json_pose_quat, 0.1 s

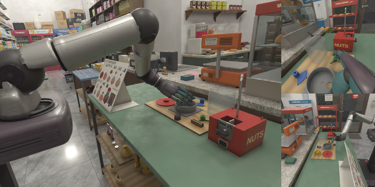R 692 94 96, 69 4 -73, 6 -100 0, 96, tips 15 -36 106, 21 129 107, 4 127 110, -12 129 106, -31 122 86. Base. Camera 128 -511 391, 45 84 -31, 87 -50 -7
{"arm": {"position": [0.692, 0.094, 0.096], "rotation": [0.009, -0.929, -0.027, -0.370], "gripper": 0.096, "thumb": [0.015, -0.036, 0.106], "index": [0.021, 0.129, 0.107], "middle": [0.004, 0.127, 0.110], "ring": [-0.012, 0.129, 0.106], "little": [-0.031, 0.122, 0.086]}, "base": [0.000, 0.000, 0.000]}

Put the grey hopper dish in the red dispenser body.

{"arm": {"position": [0.697, 0.095, 0.086], "thumb": [0.015, -0.031, 0.111], "index": [0.021, 0.125, 0.111], "middle": [0.004, 0.125, 0.114], "ring": [-0.012, 0.126, 0.110], "little": [-0.029, 0.121, 0.088]}}
